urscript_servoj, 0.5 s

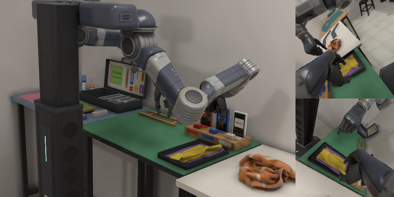R joints 88 59 -75 93 96 -104 -84, 347 -355 173, 0 -1 -100, -1 100 -1, 24, tips 15 20 125, 15 74 126, 7 44 74, -10 40 66, -21 39 59. L joints -3 81 -99 104 64 -50 25, 251 -175 173, 0 1 -100, 0 100 1, 25, tips 15 -19 124, 15 -75 125, 7 -44 74, -10 -40 66, -22 -39 60. Torso joints 636. Base. Camera -834 -1268 628, 65 72 -25, 74 -67 2
servoj([1.5279, 1.0300, -1.3020, 1.6155, 1.6805, -1.8097, -1.4703]) # right
rq_move(191) # right
set_thumb([0.015, 0.020, 0.125]) # right
set_index([0.015, 0.074, 0.126]) # right
set_middle([0.007, 0.044, 0.074]) # right
set_ring([-0.010, 0.040, 0.066]) # right
set_little([-0.021, 0.039, 0.059]) # right
servoj([-0.0559, 1.4185, -1.7319, 1.8192, 1.1250, -0.8651, 0.4374]) # left
rq_move(187) # left
set_thumb([0.015, -0.019, 0.124]) # left
set_index([0.015, -0.075, 0.125]) # left
set_middle([0.007, -0.044, 0.074]) # left
set_ring([-0.010, -0.040, 0.066]) # left
set_little([-0.022, -0.039, 0.060]) # left
set_torso([0.636])
set_base([0.000, 0.000, 0.0000])

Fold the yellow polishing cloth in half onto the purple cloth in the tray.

halt
